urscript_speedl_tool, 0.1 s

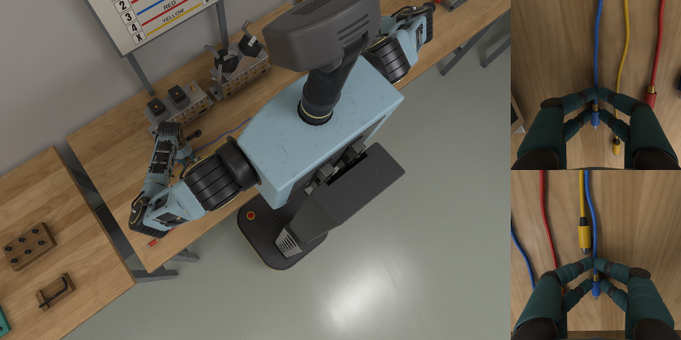R 251 1130 787, 1 100 0, -59 0 81, 0, tips 19 -9 127, 19 4 126, -19 12 129, -19 -11 129. L -275 1129 417, 0 100 0, 56 0 -83, 0, tips 19 8 127, 19 -5 126, -19 -12 129, -19 11 129. Base. Camera 1147, -1 95 30, 100 1 0

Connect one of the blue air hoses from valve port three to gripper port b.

speedl(in_tool([0.059, 0.017, -0.106, 0.00, 0.00, -0.60]), a=5) # right
rq_move(255) # right
set_thumb([0.000, 0.000, 0.000]) # right
set_index([0.000, 0.000, 0.000]) # right
set_middle([0.000, 0.000, 0.000]) # right
set_ring([0.000, 0.000, 0.000]) # right
speedl(in_tool([0.019, -0.010, -0.105, 0.01, 0.01, 0.55]), a=5) # left
rq_move(255) # left
set_thumb([0.000, 0.000, 0.000]) # left
set_index([0.000, 0.000, 0.000]) # left
set_middle([0.000, 0.000, 0.000]) # left
set_ring([0.000, 0.000, 0.000]) # left
set_base([0.000, 0.000, 0.00])
